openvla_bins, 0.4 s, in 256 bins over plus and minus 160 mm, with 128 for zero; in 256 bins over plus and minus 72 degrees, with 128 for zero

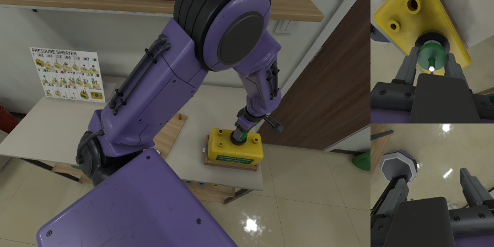R 652 365 93, 0 56 83, 67 62 -42, 94. L 235 39 629, -1 55 83, 80 -49 33, 49. Base. Head 48 56. Camera 747, 0 -56 -83

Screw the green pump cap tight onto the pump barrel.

128 128 128 128 128 128 255 128 128 128 128 128 128 118 128 128 128 128 128
